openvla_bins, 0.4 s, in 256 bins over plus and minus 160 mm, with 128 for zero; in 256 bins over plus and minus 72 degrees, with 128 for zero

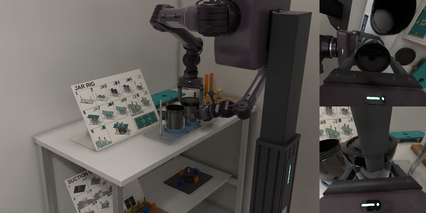R 150 37 1764, -80 12 59, 54 -28 79, 94. L 152 -28 1739, 0 94 33, -91 -14 40, 99. Base. Camera 653, 0 -94 -33

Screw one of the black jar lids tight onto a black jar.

128 128 128 128 128 128 185 129 129 128 128 194 151 196 128 128 128
